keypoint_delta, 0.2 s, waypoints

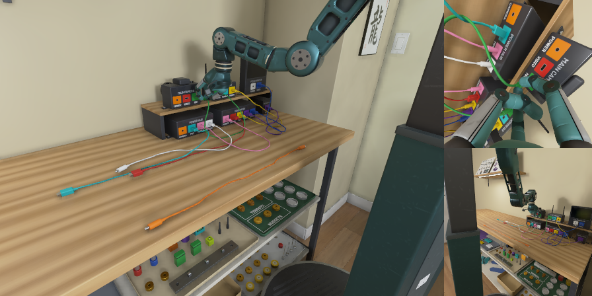R -65 222 940, -47 71 52, -48 -70 53, 20, tips 0 29 105, 10 6 151, -11 7 151. Base. Camera 370, 0 42 91, 100 -1 0

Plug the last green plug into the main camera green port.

R493498506498494506512516491i482489487m518489488 B500500500
